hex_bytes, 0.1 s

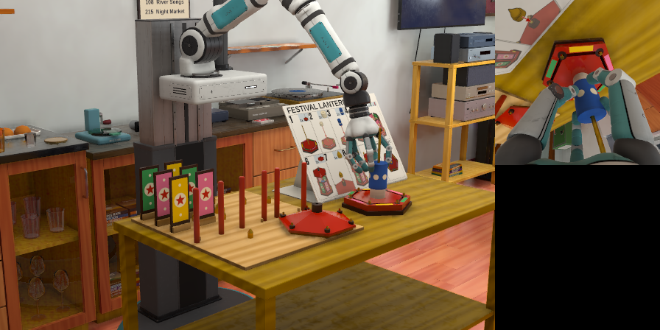R 356 492 1982, 17 96 -21, 59 -27 -76, 55, tips 0 -10 146, 35 -11 147, 29 38 146, -30 38 147, -27 -9 147. Base. Camera 605, 0 24 97, 100 0 0

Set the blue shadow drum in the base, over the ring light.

800800800800800800BF7800800800800800800800800800800800800800800800800800800
